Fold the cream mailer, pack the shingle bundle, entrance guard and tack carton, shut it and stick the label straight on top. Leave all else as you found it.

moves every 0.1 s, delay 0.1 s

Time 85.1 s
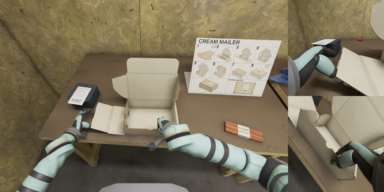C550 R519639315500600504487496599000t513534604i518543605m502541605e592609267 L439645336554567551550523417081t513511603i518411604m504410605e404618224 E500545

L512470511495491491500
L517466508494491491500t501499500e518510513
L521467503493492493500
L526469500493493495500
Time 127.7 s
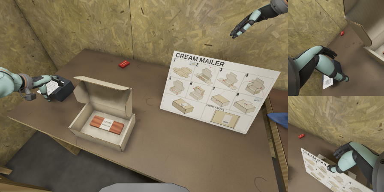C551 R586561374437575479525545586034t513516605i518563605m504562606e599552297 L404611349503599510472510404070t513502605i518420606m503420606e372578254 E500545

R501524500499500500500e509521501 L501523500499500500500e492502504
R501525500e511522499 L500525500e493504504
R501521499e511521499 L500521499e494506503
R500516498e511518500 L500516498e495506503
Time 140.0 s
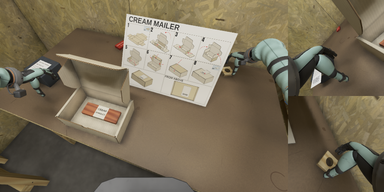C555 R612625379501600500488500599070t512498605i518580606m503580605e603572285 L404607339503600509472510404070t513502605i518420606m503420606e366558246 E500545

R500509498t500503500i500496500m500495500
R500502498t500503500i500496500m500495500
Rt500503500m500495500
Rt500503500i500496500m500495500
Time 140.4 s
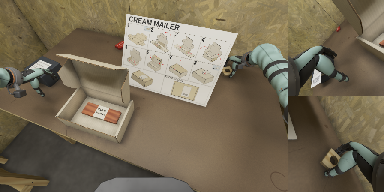C555 R612629379500600500488500599060t513502605i518575606m503574605e601574286 L404607339503600510472510404070t513502605i518420606m503420606e366558246 E500545

Rt500503500i500496500m500495500
Rt500503500i500496500m500495500
Rt500503500i500496500m500495500
Rt500498500i500496500m500500499
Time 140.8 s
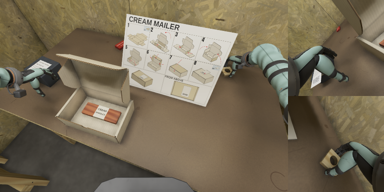C555 R612629379500600500488500599054t513504605i518571606m503570606e601574286 L404607339503600509472510404070t513502605i518420606m503420606e366558246 E500545

Rt500501500i500500499m500499500
Rt500507500i500498500m500498500
Rt501514500i500495500m500496500
R500497499t501515499i500493500m500495499
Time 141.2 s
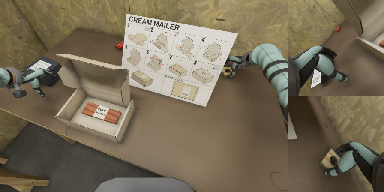C555 R612629379500600500488500599052t513505605i518570605m503570605e601574286 L404607339503600509472510404070t513502605i518420606m503420606e366558246 E500545

R500485498i500491499m500493499
R501471495t500513499
R508471479497502497500
R514477460494503494500
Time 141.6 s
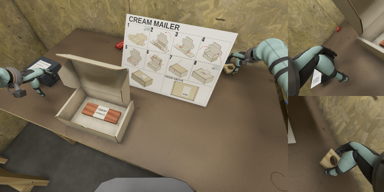C555 R612621377501600499489501599051t513505605i518569605m503569605e604572283 L404607339503600509472510404070t513502605i518420606m503420606e366558245 E500545

R505478449493503494500e540486461
R489478444493504494500
R474478445493504494500
R464477450493503494500
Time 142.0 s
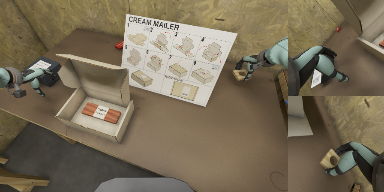C555 R611612356511599490496511599051t513505605i518569605m503569605e621566267 L404607339503600510472510404070t513502605i518420606m503420606e365558246 E500545

R459478454493503495500
R456478457494503496500
R453478459494502497500
R451479461495502497500
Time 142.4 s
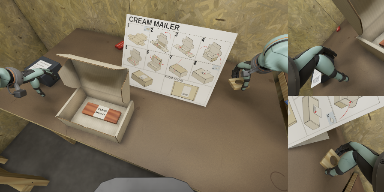C555 R593603336519596481501519598051t513505605i518569605m503569605e627557259 L404607339503600509472510404070t513502605i518420606m503420606e366558246 E500545

R450480463496502498500
R448480464496502498500
R446480466
R445481468498501499500
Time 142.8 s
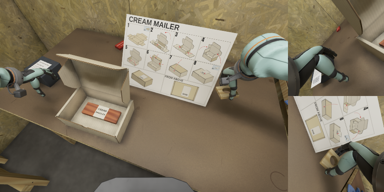C555 R570594320522595476505523597051t513505605i518569605m503569605e624551266 L404607339503600509472510404070t513502605i518420606m503420606e366558246 E500545

R444483469
R443483470499501500500
R442484472
R441485473500500501500e446474540
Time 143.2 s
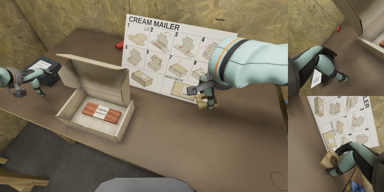C555 R546587307523594475506524597051t513505605i518569605m503569605e611542283 L404607339503600509472510404070t513502605i518420606m503420606e366558246 E500545

R440486475501500502500e440477535
R440488477501500503500
R439491479502499504500
R437493481503499504500
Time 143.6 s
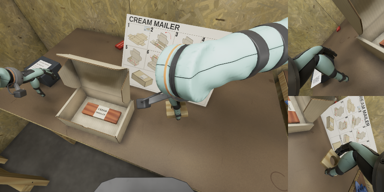C555 R519583298521595477506522597051t513505605i518569605m503569605e586530299 L404607339503600509472510404070t513502605i518420606m503420606e366558246 E500545

R437496485504499504500
R436500490504498505500
R438507498505498506500
R441514506506498507500e451524500
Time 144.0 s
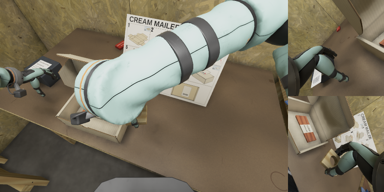C555 R488583294516598485502515599051t513505605i518569605m503569605e550524303 L404607339503600509472510404070t513502605i518420606m503420606e366558246 E500545

R448522516506497508500e465542502
R457530526507497508500e477553502
R469537535508497509500e492559502
R480539538508497509500
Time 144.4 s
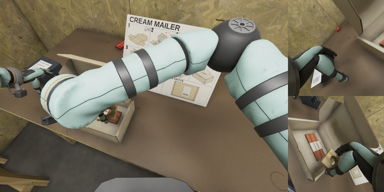C555 R470594304507600493498507600051t513505605i518569605m503569605e540538303 L404607339503600509472510404070t513502605i518420606m503420606e367558246 E500545

R491525525506498506500
R497508508
hold
hold
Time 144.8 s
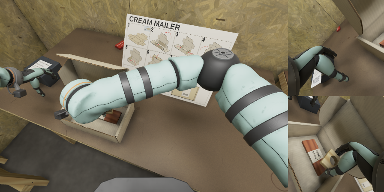C555 R466603313501600500496500600051t513505605i518569605m503569605e540553303 L404607339503600510472510404070t513502605i518420606m503420606e366558246 E500545

R502516503
R503533508
R503538506
R502536502
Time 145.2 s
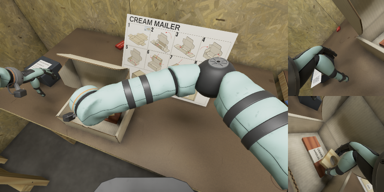C555 R466613315501600500496500600051t513505605i518569605m503569605e541558303 L404607339503600509472510404070t513502605i518420606m503420606e366558246 E500545

R501528499
R501518498t500511500i500494500m500495499
R501507499t500504500i500498500m500498500
Rt500499500i500501500m500501500
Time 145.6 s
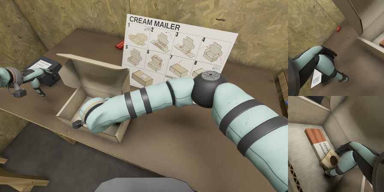C555 R466624315501600500495500600052t513504605i518569605m503569605e541567301 L404607339503600510472510404070t513502605i518420606m503420606e366558246 E500545

R501499499t500499500i500501500m500502500
R501499499t500499500i500502500m500502500
Rt500498500i500503500m500503500
Rt500495500i500508500m500507500
